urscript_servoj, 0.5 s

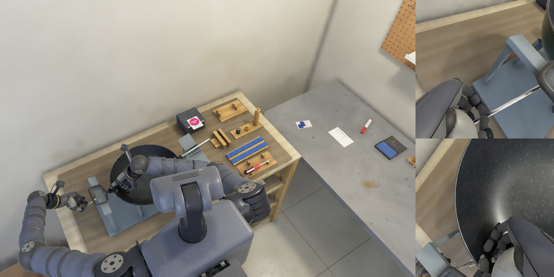R joints 50 10 -62 88 45 -75 145, 547 120 177, 11 87 -49, 31 -50 -81, 3, tips 17 33 106, 18 61 108, 6 43 74, -10 40 66, -21 39 60. L joints 65 43 -88 53 125 -64 -6, 559 254 99, -58 -49 -65, -81 35 46, 0, tips 18 -39 105, 19 -53 107, 7 -45 63, -10 -42 56, -22 -41 51. Torso joints 774. Base. Camera -297 180 1478, 52 -33 -78, -51 -86 2
servoj([0.8784, 0.1686, -1.0889, 1.5316, 0.7870, -1.3150, 2.5393]) # right
rq_move(246) # right
set_thumb([0.017, 0.033, 0.106]) # right
set_index([0.018, 0.061, 0.108]) # right
set_middle([0.006, 0.043, 0.074]) # right
set_ring([-0.010, 0.040, 0.066]) # right
set_little([-0.021, 0.039, 0.060]) # right
servoj([1.1346, 0.7425, -1.5293, 0.9227, 2.1756, -1.1159, -0.0968]) # left
rq_move(255) # left
set_thumb([0.018, -0.039, 0.105]) # left
set_index([0.019, -0.053, 0.107]) # left
set_middle([0.007, -0.045, 0.063]) # left
set_ring([-0.010, -0.042, 0.056]) # left
set_little([-0.022, -0.041, 0.051]) # left
set_torso([0.774])
set_base([0.000, 0.000, 0.0000])

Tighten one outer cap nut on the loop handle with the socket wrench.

servoj([0.8780, 0.1653, -1.0906, 1.5316, 0.7841, -1.3154, 2.5423]) # right
rq_move(245) # right
set_thumb([0.017, 0.033, 0.107]) # right
servoj([1.1598, 0.6536, -1.5445, 0.7849, 2.1766, -1.2598, -0.1055]) # left
rq_move(254) # left
set_thumb([0.023, -0.066, 0.083]) # left
set_index([0.027, -0.026, 0.083]) # left
set_ring([-0.011, -0.042, 0.056]) # left
set_little([-0.021, -0.041, 0.052]) # left
set_base([0.000, 0.000, 0.0003])
